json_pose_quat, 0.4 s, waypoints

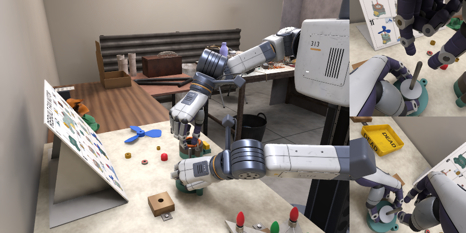R 671 44 138, 0 0 -100, 94 34 0, 9, tips 15 29 125, 15 64 126, 6 43 75, -10 40 66, -21 39 60. L 670 48 42, -24 -66 -71, -94 33 1, 36, tips 15 -21 124, 23 -72 125, 6 -72 125, -10 -43 56, -22 -41 51. Base. Camera 942 578 462, -36 -85 -38, -92 40 -2
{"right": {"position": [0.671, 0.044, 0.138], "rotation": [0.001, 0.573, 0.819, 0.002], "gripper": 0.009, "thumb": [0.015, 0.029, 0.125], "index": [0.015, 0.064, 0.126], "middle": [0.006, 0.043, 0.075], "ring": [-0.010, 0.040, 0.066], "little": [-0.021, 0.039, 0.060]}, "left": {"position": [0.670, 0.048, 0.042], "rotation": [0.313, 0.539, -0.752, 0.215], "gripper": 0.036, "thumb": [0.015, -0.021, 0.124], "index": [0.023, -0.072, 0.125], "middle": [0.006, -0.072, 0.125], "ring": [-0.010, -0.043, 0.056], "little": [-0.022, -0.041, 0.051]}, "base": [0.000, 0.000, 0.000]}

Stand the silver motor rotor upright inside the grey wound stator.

{"right": {"position": [0.670, 0.044, 0.125], "index": [0.015, 0.063, 0.126]}, "left": {"gripper": 0.021, "thumb": [0.019, -0.055, 0.112], "index": [0.022, -0.054, 0.120], "middle": [0.005, -0.055, 0.119]}}
